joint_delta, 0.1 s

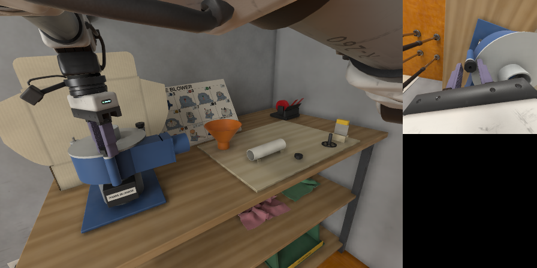R joints -94 108 91 98 -109 -87 -120, 612 353 203, -1 -1 -100, 89 45 -1, 34. Torso joints 642. Base. Camera 186 326 362, 84 -40 -36, -46 -88 -9

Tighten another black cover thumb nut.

R502505504500498502267500 B500500500
